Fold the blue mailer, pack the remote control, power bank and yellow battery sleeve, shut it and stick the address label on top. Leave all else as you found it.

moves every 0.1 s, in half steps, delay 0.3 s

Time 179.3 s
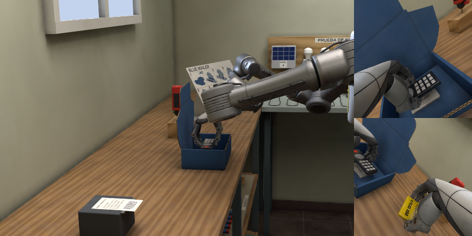C513 R543616778500600500400500494057t513514634i526587635m507587635r489587631e647604779 L525632713500600500598500481037t514476634i525423636m507423635r489423631e531575620

Rt498523496 L502504498t500501500i500499500m500499500r500499500
Rt498523496
Rt498523496 Lt500500499i500499500m500499500r500498499
Rt498523496 Li500499500m500498500
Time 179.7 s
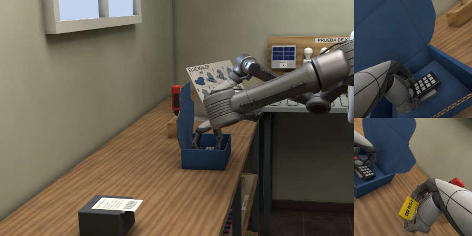C513 R543616778500600500400500494057t513514634i526587635m507587635r489587631e647604779 L525638713500600500598500481039t514478634i525423636m507423635r489422632e532580620

Rt498523496 Lt499504500i500495500m500495500r500495500
Rt498523496 Lt499508501i500492500m500492500r500492500
Rt498523496 Lt499506501
Rt498523496
Rt498523496
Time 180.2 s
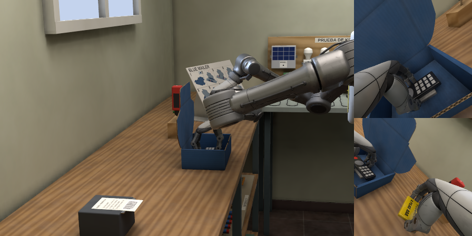C513 R543616778500600500400500494057t513514634i526587635m507587635r489587631e647604779 L525638713500600500598500481046t514480634i525419636m507418635r489418631e532580620

Rt498523496 L501484496t500501500i500499500m500499500r500499500
Rt498523496 L501450496
Rt498523496 L500416498
Rt498523496 L500404498e485448505
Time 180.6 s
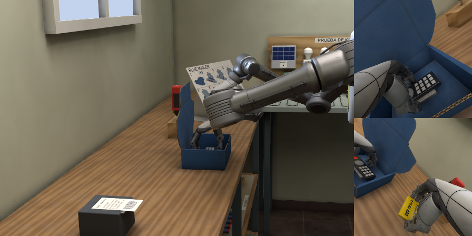C513 R543616778500600500400500494057t513514634i526587635m507587635r489587631e647604779 L525638713500600500598500481056t513485634i525413636m507413636r489413631e532580620

Rt498523496 L502406498501500506500t500498500i500501500m500501500r500501500e486446509
Rt498523496 L507412497506500524500t500494499i500503499m500502499e490456510
Rt498523496 L509428498506500532500t500499500i500501500m500501500
Rt498523496 L505458497504500523500m500501500
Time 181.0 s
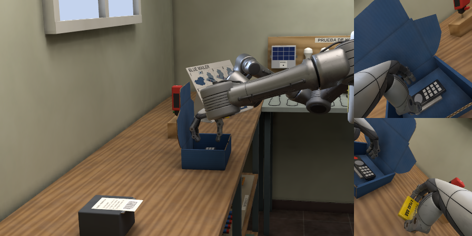C513 R543616778500600500400500494057t513514634i526587635m507587635r489587631e647604779 L525625713500600500598500481057t513486634i525413636m507412636r489412631e530573620

Rt498523496 Lt500502500
Rt498523496
Rt498523496
Rt498523496
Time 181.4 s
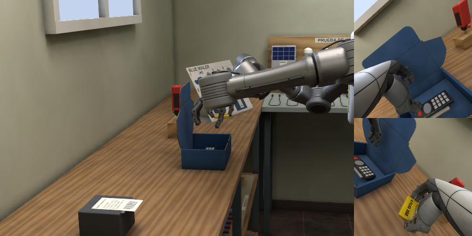C513 R543616778500600500400500494057t513514634i526587635m507587635r489587631e647604779 L525611713484599504597517481053t513484634i525414636m507414635r489413631e529566622

Rt498523496
Rt498523496 B498494505
Rt498523496 B494482517
Rt498523496 B489467531
R507498504498500500500t498523496 B486455543
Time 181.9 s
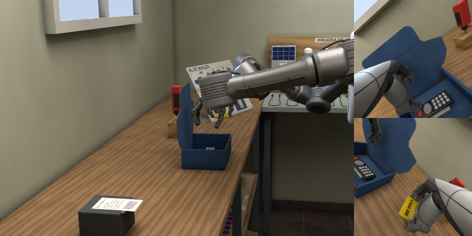C513 R543616778500600500400500494057t513514634i526587635m507587635r489587631e647604779 L525611713483599503597517481054t513484634i525414636m507414635r489413631e529566622

Rt498523496 B483446550
R504498503t498523496 B482441555
Rt498523496 B482441555
Rt498523496 B484447551
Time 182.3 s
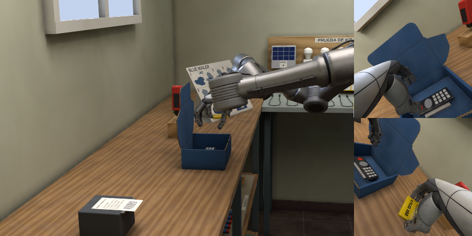C513 R541616776500600500401500486057t513514634i526587635m507587635r489587631e645604786 L529611709483599502598517488054t513484634i525414636m507414635r489413631e539566620

Rt498523496 B487456542
Rt498523496 B490468530
Rt498523496 B495484516
Rt498523496
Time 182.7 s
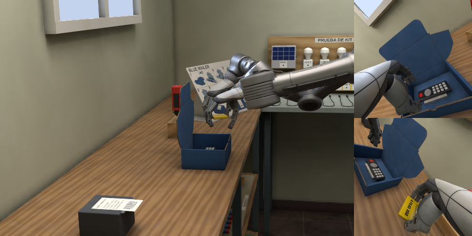C513 R540616774500600499404500471057t513514634i526587635m507587635r489587631e640604798 L538611706483599499598517503054t513484634i525414636m507414635r489413631e561566618

R500496492502500500500t498523496
Rt498523496
Rt498523496
R507498505t498523496
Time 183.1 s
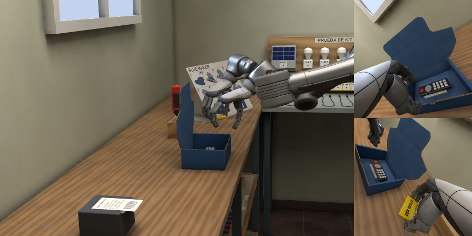C513 R539616772500600499406500466057t513514634i526587635m507587635r489587631e637604803 L540611705483599498598517509054t513484634i525414636m507414635r489413631e569566618

Rt498523496
Rt498523496
Rt498523496
Rt498523496
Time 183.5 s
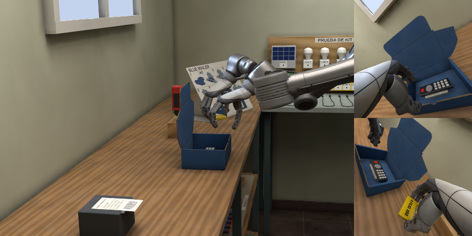C513 R539616772500600500406500466057t513514634i526587635m507587635r489587631e638604803 L540611705483599498598517509054t513484634i525414636m507414635r489413631e569566618

Rt498523496
R500498488500504500500t498523496 L498494487500504502500
R491498453500512500500t498523496 L482484458503518507500
R484498417500520500500t498523496 L464476424504530511500
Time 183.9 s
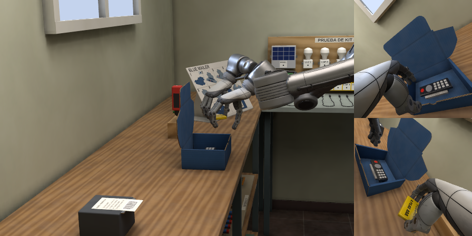C513 R539616772500600500406500466057t513514634i526587635m507587635r489587631e638604803 L540611705483599498598517509054t513484634i525414636m507414635r489413631e569566619

R480496396502524500500t498523496 L457472406505538515500e526464358
R480496396502526500500t498523496 L458470404505538515500
R479498400500526502500t498523496 L459468408505538515500
R480500404500526502500t498523496 L458468412503538515500
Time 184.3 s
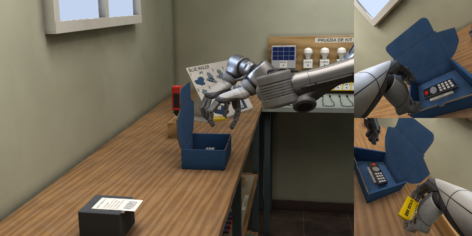C513 R537617764500600500404500473057t513514634i526587635m507587635r489587631e634606798 L536608698479598501598521498054t513484634i525414636m507414635r489413631e570564607

R480500404500526500500t498523496 L456470412503538515500
R480498404500526500500t498523496 L457470410505538515500e570462392
R481498402500526500500t498523496 L455472408505538515500
R481500402502526500500t498523496 L461474419506534513500
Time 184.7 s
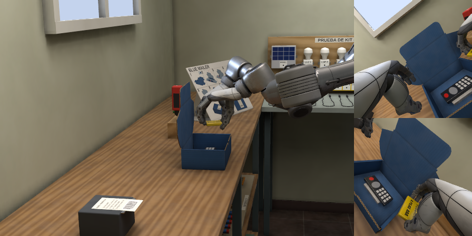C513 R532617743500600500400500491057t513514634i526587635m507587635r489587631e625609783 L527603679470595511591532473054t513484634i525414636m507414635r489413631e580557579

R481500402500524500500t498523496e457476430 L479484453503520507500
R482498415500522502500t498523496e458462457 L493490484502508502500
R490498455t498523496e473470482
Rt498523496e491488496
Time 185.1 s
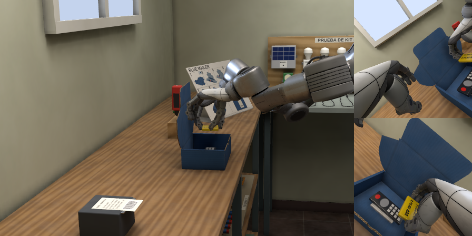C513 R528617724501600500401501510057t513514634i526587635m507587635r489587631e616609766 L518597662465591521578541452054t513484634i525414636m507414635r489413631e593550560

Rt498523496
Rt498523496
Rt498523496
Rt498523496
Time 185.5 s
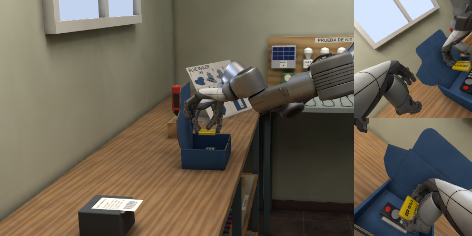C513 R525617712500600500402500520057t513514634i526587635m507587635r489587631e610603761 L516596660465591523575542450054t513484634i525414636m507414635r489413631e595549558

Rt498523496 L501500504
Rt498523496
Rt498523496 L503498505
Rt498523496
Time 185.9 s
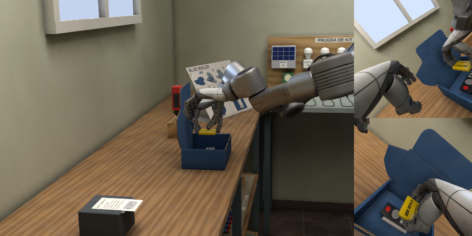C513 R525617712500600500402500520057t513514634i526587635m507587635r489587631e611603761 L517596660465591523576542450054t513484634i525414636m507414635r489413631e595549558

Rt498523496
Rt498523496
R502518502t498523496
R503546505t498523496
R503566507t498523496
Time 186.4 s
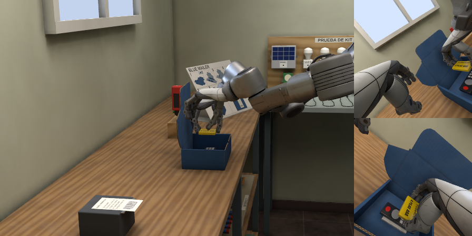C513 R525617712500600500402500520057t513514634i526587635m507587635r489587631e611604761 L517596661465591523576542450054t513484634i525414636m507414635r489413631e595549558

R503570505t498523496
R502556502t498523496
R504540501t498521497i499490499m500494499
R504522501t499509499i500495500m500497500r500499500
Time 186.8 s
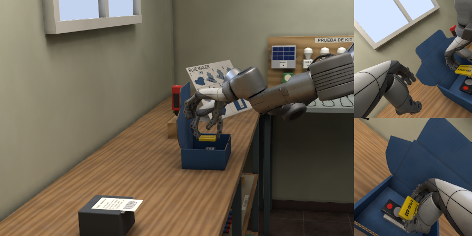C513 R525625713500600500402500520057t513514634i526587635m507587635r489587631e613607761 L517596660465591523576542450054t513484634i525414636m507414635r489413631e595549558

R504510501t500499500i500501500m500501500r500501500
hold
Ri500501500m500501500r500501500
Rt500499500i500501500m500501500r500501500
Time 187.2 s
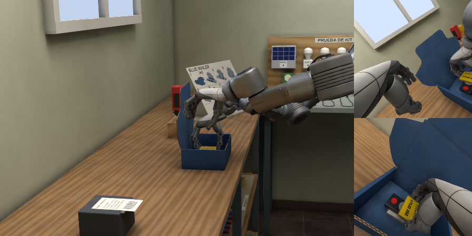C513 R525634713500600500402500520057t513514634i526588635m507588635r489587631e617611761 L517596661465591523576542450054t513484634i525414636m507414635r489413631e595549558

Ri500502500m500502500r500502500
Rt499494500i500505500m500505500r500506500
Rt499493500i500507500m500508500r500508500
Ri499506500m500506500
Ri499503500
Le497516504
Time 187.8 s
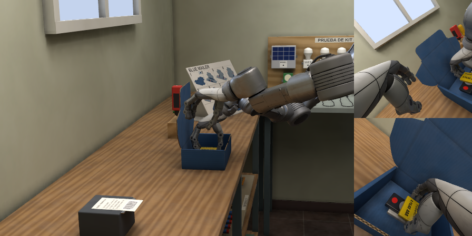C513 R525635713500600500402500520064t512510634i526591636m507591635r489591631e617611761 L517596660465591523576542450054t513484634i525414636m507414635r489413631e595549558

Le502546502
Le506566501
Rt500501500 Le507574504
Le509582508
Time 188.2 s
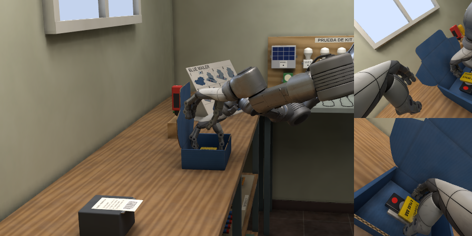C513 R525635713500600500402500520076t511505634i525597636m507597635r489597631e617611761 L516596661465591523576542450054t513484634i525414636m507414635r489413631e595550558

Le509588514
R502498502 Le510592520
Le511594527
Le511598537
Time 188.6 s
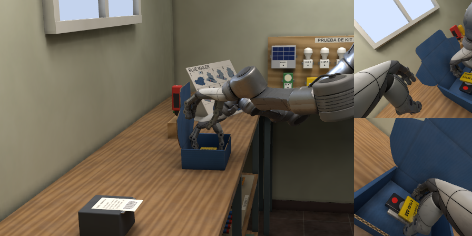C513 R525635713500600500402500520075t511505634i525597636m507597635r489597631e617611761 L517596661465591524576542450054t513484634i525414636m507414635r489413631e597564558

Le510594543
Le506564534
hold
hold
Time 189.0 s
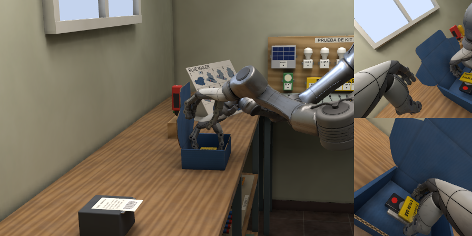C513 R525635713500600500402500520075t511505634i525597636m507597635r489597631e617611761 L517596660465591524575542450054t513484634i525414636m507414635r489413631e599582563

L504498503
hold
R502484500t500499500i500501500m500501500r500501500 L486494507503500505500
R502446500e481474504 L447486518509500516500
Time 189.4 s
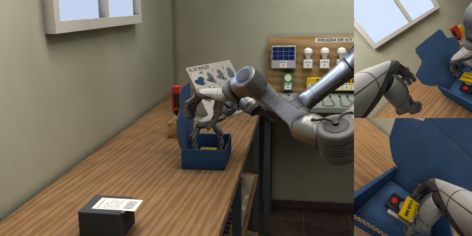C513 R525635713500600500402500520075t511505634i525597636m507597635r489597631e617611761 L517596660465591523576542450054t513484634i525414636m507414635r489413631e601590567

R505412503t500503500i500498500m500497500r500497500 L417484530515500527500
R515400509t501506500i500494500m500493500r500493500 L411492537520500534500
R530404514t502510500i500491500m500490500r500490500 L418500543523498537500
R546404523502500502500t502511500i500489500m500489500r500489500 L419506549525498538500
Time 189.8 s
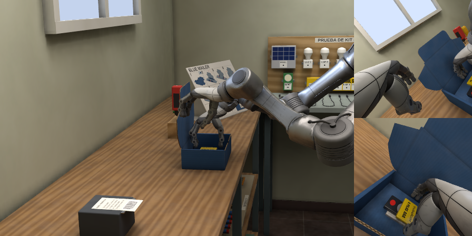C513 R525631713500600500402500520076t511505634i525597636m507597635r489597631e615609761 L512595662461588526574547451054t513484634i525414636m507414635r489413631e599592569

R551404530501500504500t502511500i500489500m500489500r500489500 L431508548522498533500
R536402534503500507500t502510500i500489500m500489500r500489500e486470528 L461506531515500519500
R516402534502500509500t501509500i500489500m500490500r500495500
R499404528504500513500t501507500i500495500m500495500r500495500
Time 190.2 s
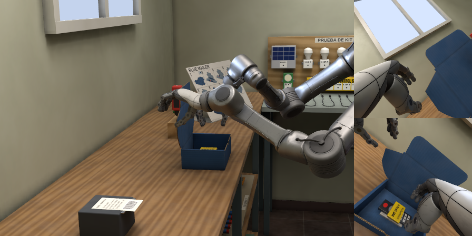C513 R531609716498600500402498520054t513516634i525586636m507586635r489586631e612604764 L491594672440569539558572462054t513484634i525414636m507414635r489413631e598605586

R489406526503500515500t500502500i500496500m500497500r500496500 L502496498500498502500
R481406525505500517500t500499500i500499500m499500500
R477410524503500517500t500503499i500496499m500498499
R472422519503500517500t500499500i500499500m500499500
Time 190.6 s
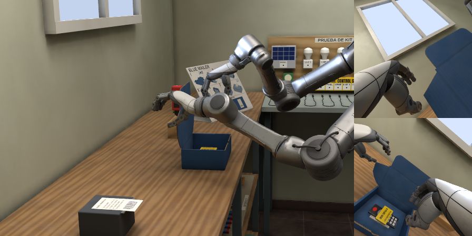C513 R533589722490599502402490520033t515526634i525575636m507575635r489577631e609597768 L487595674436564542554576465054t513484634i525414636m507414635r489413631e598611594

R462434509t499500500i500499500m501500500
R440448492500500498500t500505499i500497499m500499500
R419466478498500487500t501511498i499494498m500497499e457424459
R405490463496500481500t500499500i500501500m499500500
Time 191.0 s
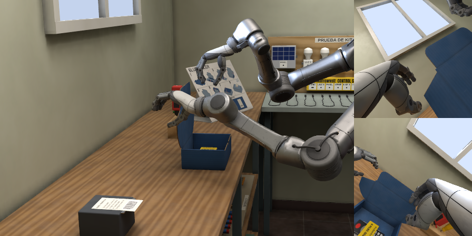C513 R527572726479598504404478519031t515526634i525573635m507574635r489574631e604588770 L487594674436564542554577465054t513484634i525414636m507414635r489413631e598611594

R418508463495500483500t499497501
R456508477498500491500
hold
L505496503
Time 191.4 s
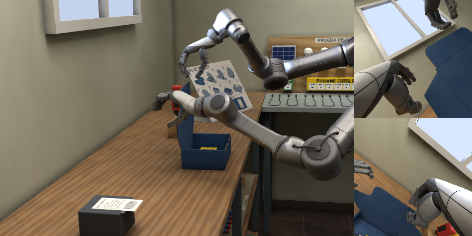C513 R510567721489599502403489519025t515531633i524571635m506573635r489574631e596574763 L487595674436564542554577465054t513484634i525414636m507414635r489413631e598611594

hold
hold
hold
R500500500
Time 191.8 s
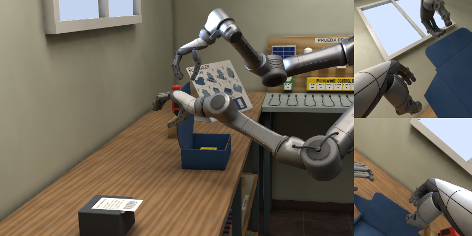C513 R507568719491600502402491519030t515528634i525573635m506574635r489574631e594570758 L487594674436564542554577465054t513484634i525414636m507414635r489413631e598611594

R502500500
hold
hold
hold
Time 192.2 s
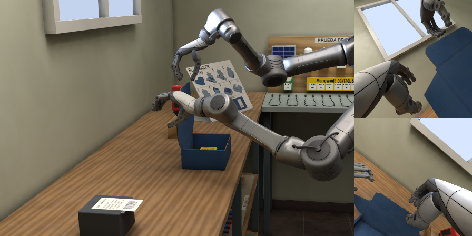C513 R506568719491600502402491519030t515528634i525573635m506574635r489574631e594570758 L487595674436564542554577465054t513484634i525414636m507414635r489413631e599611594

R504524501t500502500i500498500m500498500r500497500
R506546501t501505500i500496500m500496500r500495500
R506548501r500495500
R504530501t501504500i500496500m500496500r500495500
R504512501t500503500i500496500m500496500r500495500
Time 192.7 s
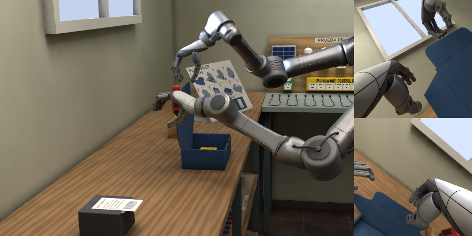C513 R507572719491600502402491520028t515529634i525572635m506573635r489573631e594571758 L487595674436564542554577465054t513484634i525414636m507414635r489413631e599611594

Rt500503500i500496500m500496500r500495500
Rt500503500i500496500m501496500r500495500
R502498502t500503500i500496500m501496500r500494500
Rt501503500i500496500m500496500r500494500
